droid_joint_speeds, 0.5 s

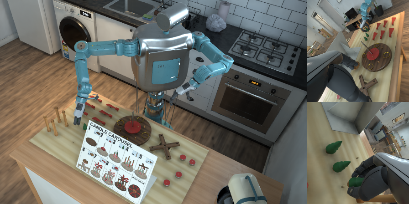R joints 107 113 -123 108 -137 45 -141, 297 -634 963, -10 -20 -97, 90 -43 0, 22, tips 15 27 124, 24 64 126, 6 65 125. L joints 95 14 -74 78 102 -72 -23, 478 -48 1181, 0 0 -100, -5 100 0, 96, tips 15 12 123, 21 -106 124, 4 -106 125. Torso joints 389. Base. Camera 1460 -623 2264, -66 27 -70, 31 95 8

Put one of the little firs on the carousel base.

[0.05, -0.33, 0.34, 0.09, 0.35, 0.31, -0.26, 0.93, 0.000, 0.002, -0.001, 0.000, 0.000, 0.000, 0.000, -0.003, 0.000, 0.00, 0.00, 0.00, 0.00, 0.00, 0.00, 0.00, 0.00, 0.000, 0.000, 0.000, 0.000, 0.000, 0.000, 0.000, 0.000, 0.000, 0.002, 0.000, 0.000, 0.000]
